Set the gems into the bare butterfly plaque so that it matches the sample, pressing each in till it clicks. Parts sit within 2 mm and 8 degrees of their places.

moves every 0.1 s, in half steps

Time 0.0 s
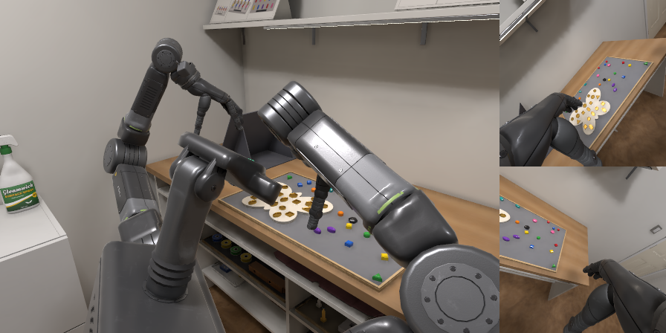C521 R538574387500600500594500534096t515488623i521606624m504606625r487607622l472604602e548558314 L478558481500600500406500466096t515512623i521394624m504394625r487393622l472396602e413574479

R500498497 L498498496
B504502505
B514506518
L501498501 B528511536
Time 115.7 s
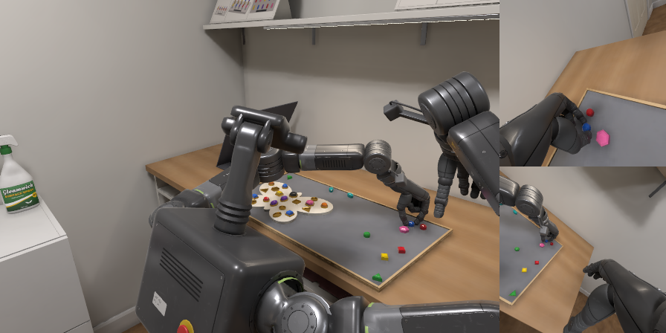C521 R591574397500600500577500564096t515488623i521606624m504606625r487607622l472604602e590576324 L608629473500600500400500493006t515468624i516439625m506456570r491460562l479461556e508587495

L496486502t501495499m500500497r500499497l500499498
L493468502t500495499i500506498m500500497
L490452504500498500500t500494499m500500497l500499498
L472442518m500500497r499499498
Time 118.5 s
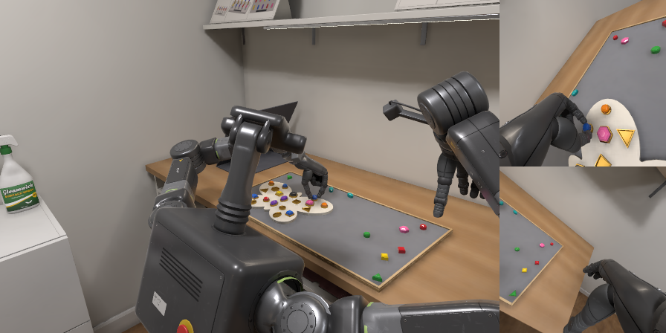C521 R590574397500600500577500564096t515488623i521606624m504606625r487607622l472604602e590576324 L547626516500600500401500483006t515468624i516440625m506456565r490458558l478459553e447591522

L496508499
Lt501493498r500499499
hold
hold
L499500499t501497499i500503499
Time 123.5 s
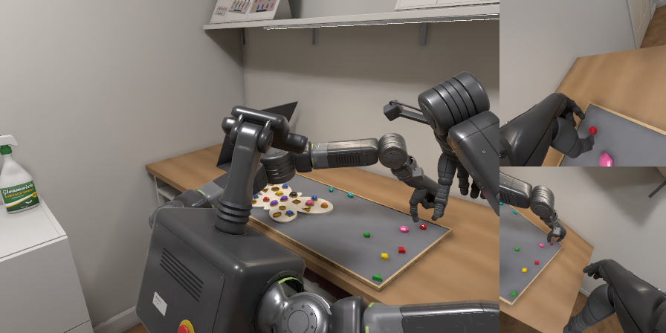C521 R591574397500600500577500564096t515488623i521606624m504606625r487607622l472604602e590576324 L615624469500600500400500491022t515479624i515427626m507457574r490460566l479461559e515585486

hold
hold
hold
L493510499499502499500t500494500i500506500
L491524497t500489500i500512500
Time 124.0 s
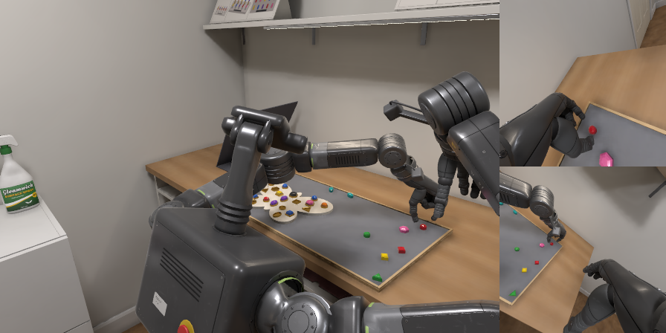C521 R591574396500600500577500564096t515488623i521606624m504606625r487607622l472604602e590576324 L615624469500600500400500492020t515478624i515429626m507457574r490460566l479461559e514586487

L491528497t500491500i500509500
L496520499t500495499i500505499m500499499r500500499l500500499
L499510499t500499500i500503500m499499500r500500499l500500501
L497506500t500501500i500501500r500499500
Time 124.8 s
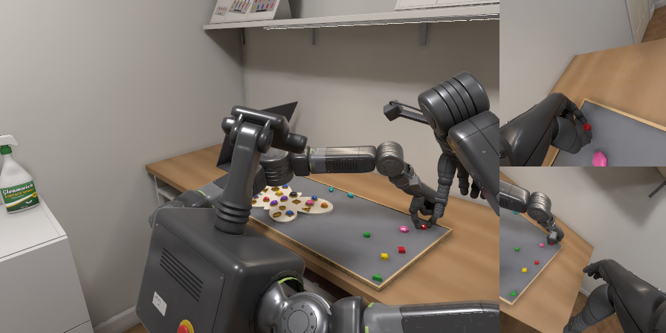C521 R591574397500600500577500564096t515488623i521606624m504606625r487607622l472604602e590576324 L614629468501600500400501492006t516469624i516439625m506456571r490460563l478461557e514588488

Lm500500497r500499498l501499498
L496496499t500495499i501506499m500500497r500499498l501499498
L496490499m500500497r500499498l500499498
L494476500t500494499i501507498m500500497r500500497l500500498
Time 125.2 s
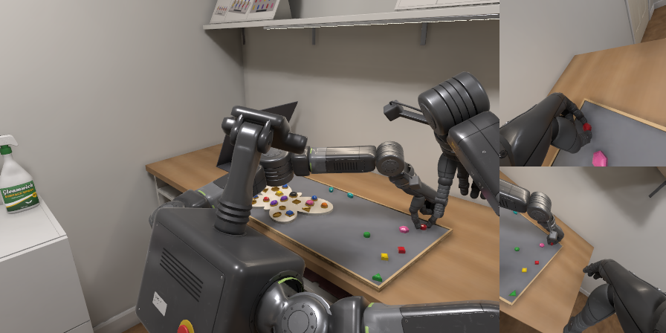C521 R591574397500600500577500564096t515488623i521606624m504606625r487607622l472604602e590576324 L614629468500600500400500492006t515468624i516440625m506456568r490459561l479460555e514588488

L492458503500502500500i501507498m500500497r499499498l500500498
L476444508t501492498r499499498l500499498
L454438517500504500500e468468528
L427448527500506500500e443470554
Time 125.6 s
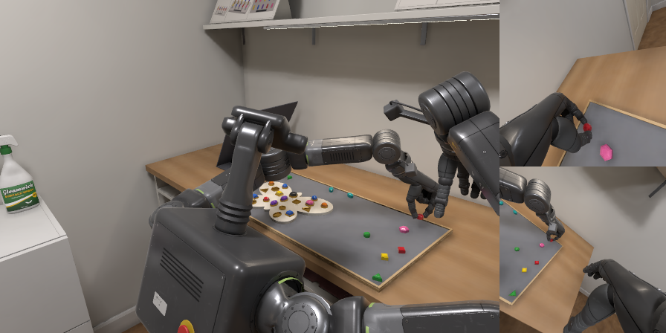C521 R591574396500600500577500564096t515488623i521606624m504606625r487607622l472604602e590576324 L610620470500600500400500494006t515468624i516440625m506456565r490458558l478459552e511583491

L402464539500506500500e423474573
L386484544500506500500
L381494547499506501500
L382498545499506501500
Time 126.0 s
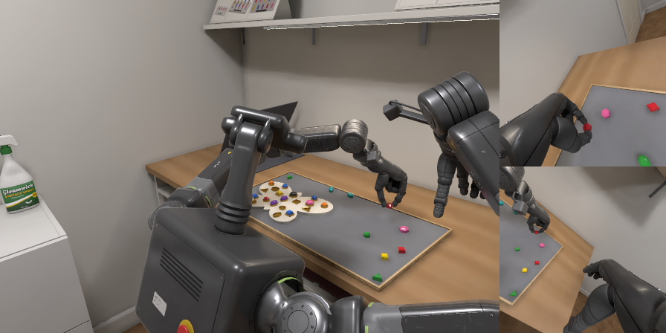C521 R590574397500600500577500564096t515488623i521606624m504606625r487607622l472604602e590576324 L590615477501600500400501498005t515468624i516440625m506456565r490458558l478459552e493580506

L379498545499506501500e393510563
L379498545499506501500e390512555
L379498545499506501500e391514545
L382500545499506501500e389522538
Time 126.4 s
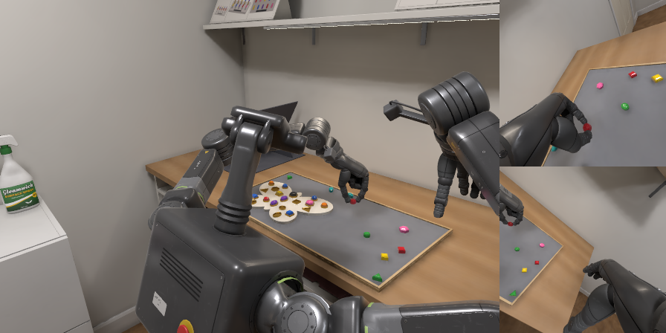C521 R590574397500600500577500564096t515488623i521606624m504606625r487607622l472604602e590576324 L570615485501600500400501501005t515468624i516440625m506456565r490458558l478459552e471582517

L382500545499506501500e386522530
L381500547500506503500e386524521
L382498545501506501500
L381500544500506500500
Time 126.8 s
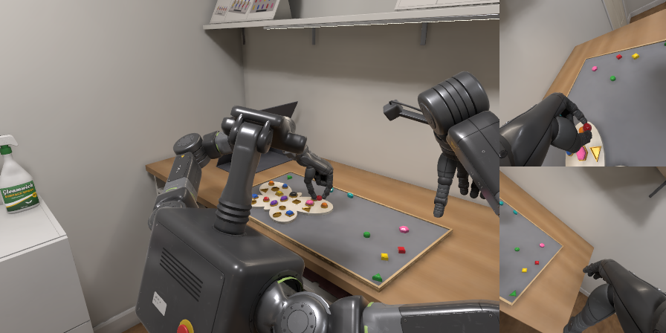C521 R590574397500600500577500564096t515488623i521606624m504606625r487607622l472604602e590576324 L544615495501600500400501505005t515468624i516440625m506456565r490458558l478459552e448587521

L382506545499506501500
L395516541499506501500
L416528533499506501500
L444534521
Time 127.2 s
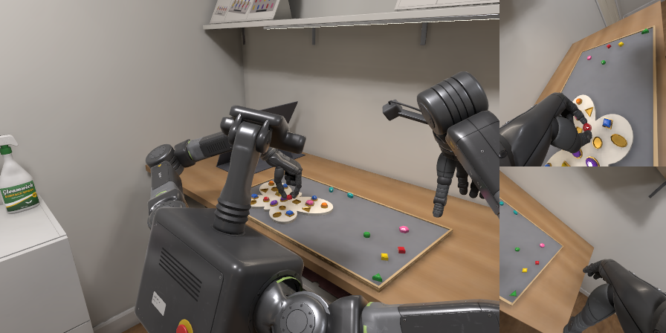C521 R590574397500600500577500564096t515488623i521606624m504606625r487607622l472604602e590576324 L524619502501600500400501509005t515468624i516440625m506456565r490458558l478459552e427595520

L469534512
L489524503
hold
hold
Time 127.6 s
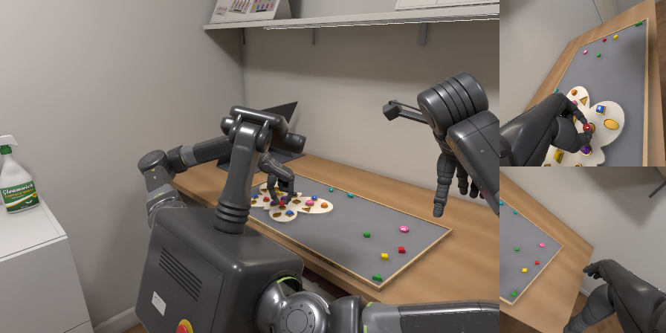C521 R590574397500600500577500564096t515488623i521606624m504606625r487607622l472604602e590576324 L520624504501600500400501510005t515468624i516440625m506456565r490458558l478459552e422598518

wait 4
L500498497
hold
hold
hold
L500502497501502501500
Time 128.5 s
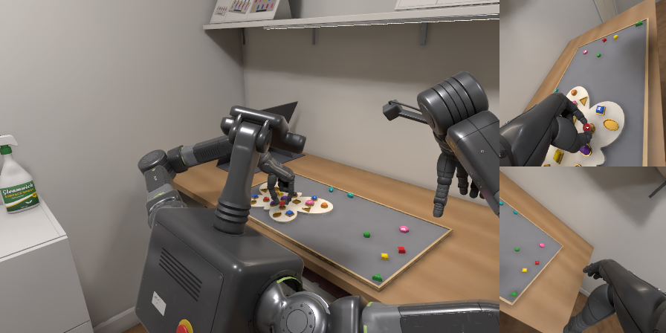C521 R590574397500600500577500564096t515488623i521606624m504606625r487607622l472604602e590576324 L520624504501600500400501510005t515468624i516440625m506456565r490458558l478459552e422598518

L501508499
L501512499t502493498
L499510499
L497508500
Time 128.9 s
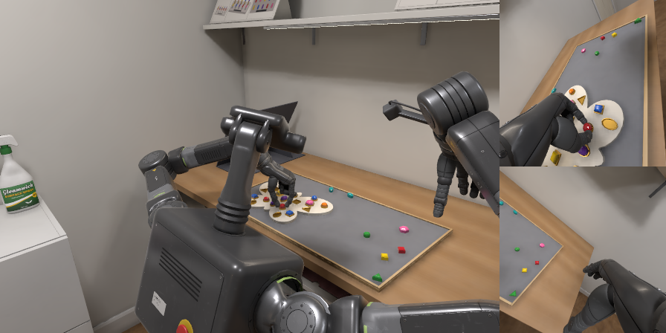C521 R590574397500600500577500564096t515488623i521606624m504606625r487607622l472604602e590576324 L520626504500600500401500511006t516468624i516440625m506456565r490458558l478459552e422598519

L497506500
L499504499
hold
hold
L499500499t500496499i500503499
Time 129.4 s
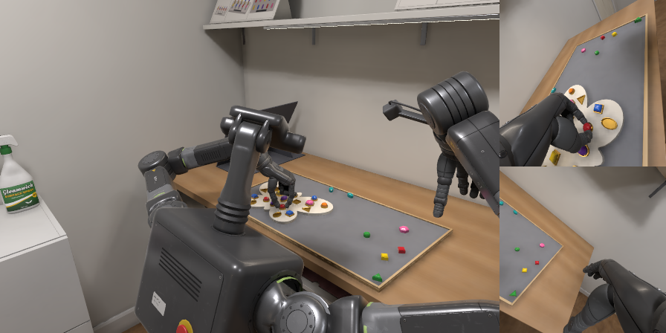C521 R590574397500600500577500564096t515488623i521606624m504606625r487607622l472604602e590576324 L520627504500600500401500510006t516469624i516440625m506456565r490458558l478459552e422598519

L499498499t500499500i500499500
L499496499t500501500
L499492499t500502500i500499500e500492500
L499486499t500502500i500498500
L496478499t500503500i499497500
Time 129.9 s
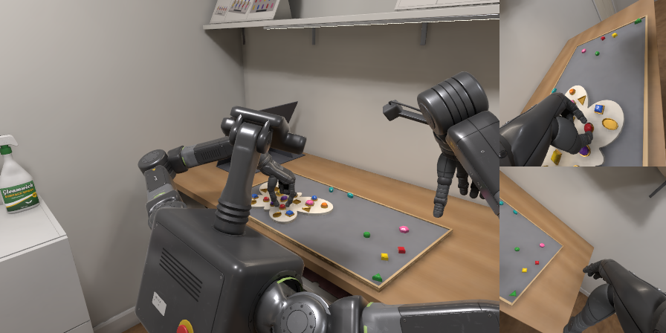C521 R590574397500600500577500564096t515488623i521606624m504606625r487607622l472604602e590577324 L520625504500600500401500510009t516471624i516438625m506456565r490458558l478459552e422597518

L482478499t500504500i500494500m500501503r500500502l500501502
L469480501t499503500i499495500m500502504
L466490501m500500507r500501506l501503503
L475498501l501502503
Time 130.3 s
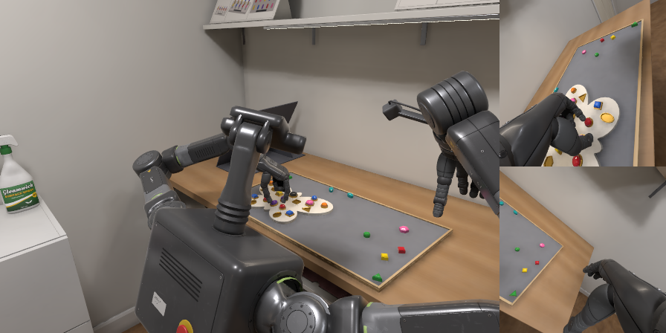C521 R590574397500600500577500564096t515488623i521606624m504606625r487607622l472604602e590577324 L516622504500600500401500510014t515474624i515432626m506457569r490459561l478460554e418598517

L487508499r500501505l501501503
L496512499m500500502r500500502
L499508499m500500502r500500502l500500502
hold
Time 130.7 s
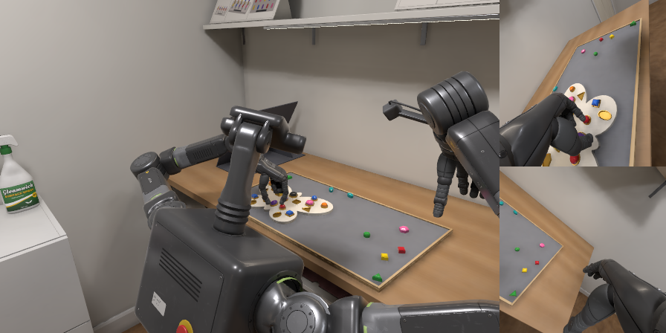C521 R590574397500600500577500564096t515488623i521606624m504606625r487607622l472604602e590577324 L514624504501600500401501510015t515474624i515433625m506457573r490459565l479461558e417599516

Li500499500
Ll500499501
hold
L499500499t500503500i500495500
L499492499
L503478494i500495501
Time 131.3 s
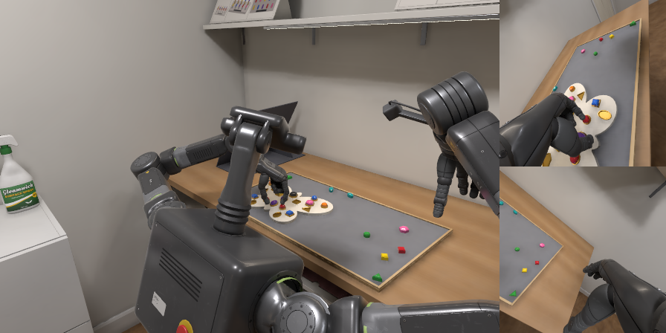C521 R590574397500600500577500564096t515488623i521606624m504606625r487607622l472604602e590577324 L514623504500600500401500510020t515477624i515428625m506456574r490459566l478461559e417599517

L510462487501502501500
L523458470i500501500
L543464449500504500500
L562476429500504500500e574462518
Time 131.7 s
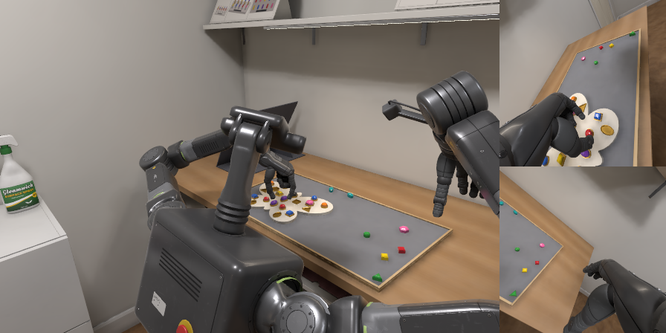C521 R590574397500600500577500564096t515488623i521606624m504606625r487607622l472604602e590577324 L521616497500600500401500512020t515477624i515428625m506456574r490459566l478461559e424595519

L574486416500506500500e591458515
L580494408500506500500e601458510
L581498406500506500500e609462504
L583500405501506499500e614464496
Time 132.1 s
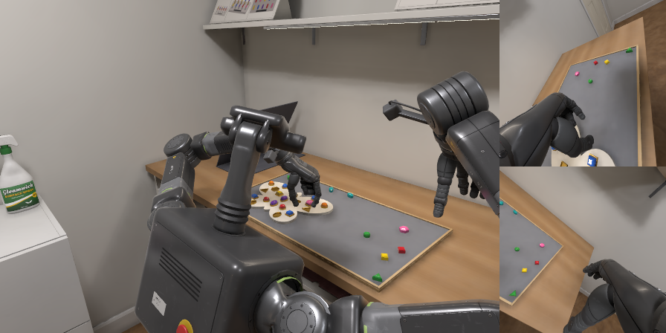C521 R590574397500600500577500564096t515488623i521606624m504606625r487607622l472604602e590576324 L537615480499600501401499516020t515477624i515428625m506456574r490459566l478461559e444586521

L580498408500506497500e614466487
L580498408e614468479
L580498408499504499500e615468469
L580500408500506500500
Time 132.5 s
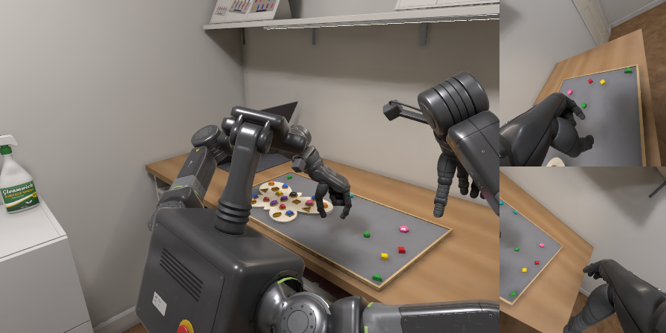C521 R590574397500600500577500564096t515488623i521606624m504606625r487607622l472604602e590576324 L551615464499600500402499519020t515477624i515428625m506456574r490459566l478461559e466579517

L581498406501506499500
L580502408500506497500
L578504409500506497500e600488441
L572514419499506499500e588496443
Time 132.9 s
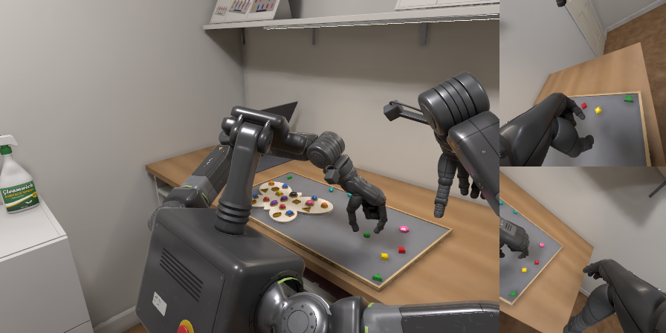C521 R591574397500600500577500564096t515488623i521606624m504606625r487607622l472604602e590576324 L570616443499600501403499524020t515477624i515428625m506456574r490459566l478461559e488576507

L555526436e570506453
L534534458499502499500e545512471
L516536480
L507524493500502497500
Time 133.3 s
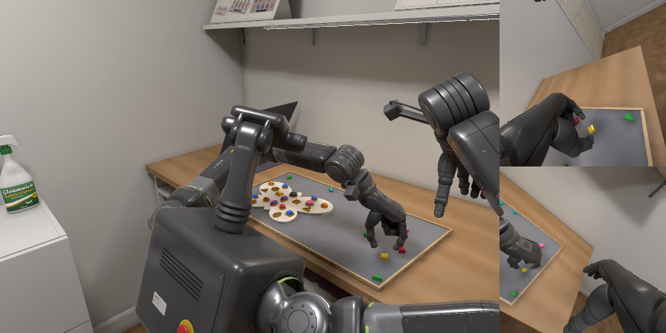C521 R591574397500600500577500564096t515488623i521606624m504606625r487607622l472604602e590576324 L577623436499600500403499525020t515477624i515428625m506456574r490459566l478461559e499577500

L499514499
hold
L497498500
hold
L497498500t500497500i500503500
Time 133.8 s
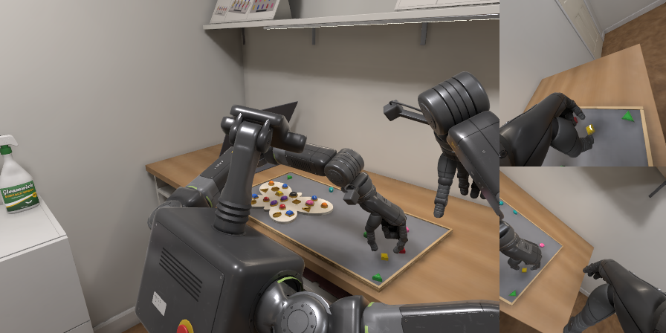C521 R591574397500600500577500564096t515488623i521606624m504606625r487607622l472604602e590576324 L577624436500600500403500526020t515477624i515428625m506456574r490459566l478461559e499578500

L499510501t500492500i500508500
L500520503497498500500t500489500i500512500
L500524503t500497499i500503499
L499520504t500495499i500505499m500500498r500500497l501500498
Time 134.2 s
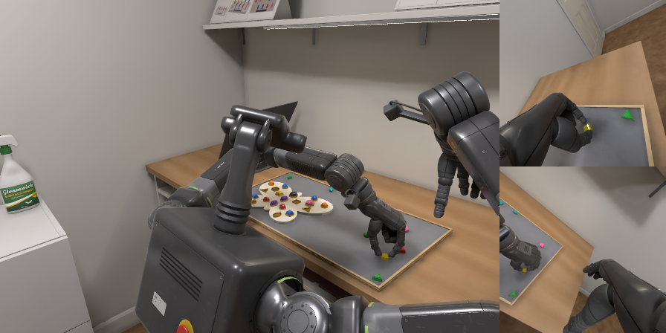C521 R591574397500600500577500564096t515488623i521606624m504606625r487607622l472604602e590576324 L577628436500600499403500525007t515469624i515437625m506456574r490459566l478461559e499580501

L499512501t500498500i500503500m500500501r500501500l501500500
L497506500t500498501i500502501m500500501r500500501
Lt500501500i500500499m500500501r500500501
Lt500497499i500502499m500500497r500499498l500500499
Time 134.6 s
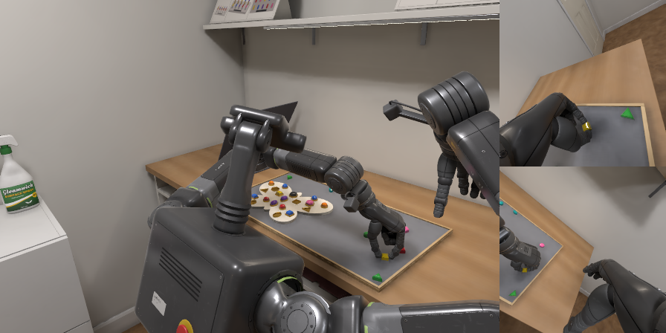C521 R590574397500600500577500564096t515488623i521606624m504606625r487607622l472604602e590576324 L577629436500600499403500525005t515468624i515439625m507456574r490460566l479461559e500581501

Lr500500497l500500497
Lt501495499i501505499m500500497r500500497
Lm500500497r500500497l500500498
L497496500t501494499i501506499m500500497r500500497l500499498
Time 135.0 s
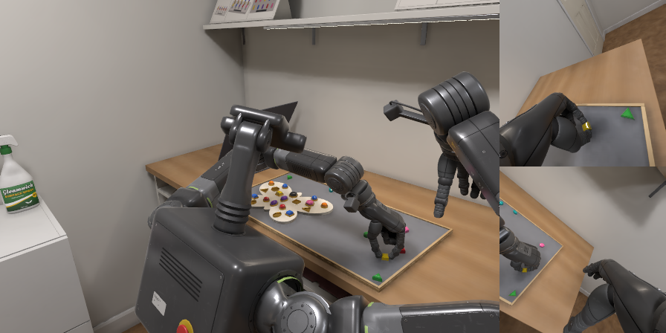C521 R591574397500600500577500564096t515488623i521606624m504606625r487607622l472604602e590576324 L577629436500600499403500525005t515467624i516439625m507456570r490460562l478461556e500581501

L497488500m500500497r500500497l501499498
L496474502500498500500i501506498m500500497l501499498
L493456504501492499500t500493498i501507498m500500497r500499498l500499498
L486446520501484499500m500500497r500499498
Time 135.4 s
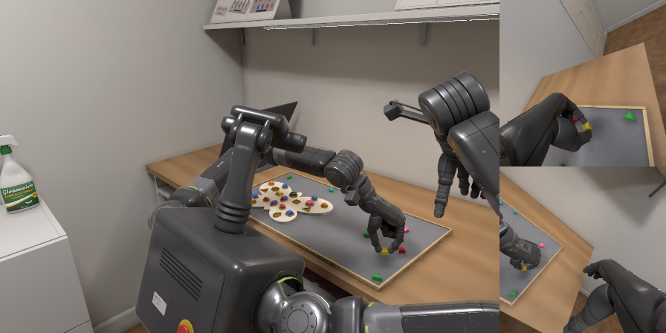C521 R591574397500600500577500564096t515488623i521606624m504606625r487607622l472604602e590576324 L577624437500600500402500522004t515467624i516440625m507456566r490459559l478459553e499579501

L474440542500478500500e464462512
L459448569500472500500e441466527
L446466589501468501500t501493498m500499499r500499499l500500499e427478539
L439484602501466501500e418492546
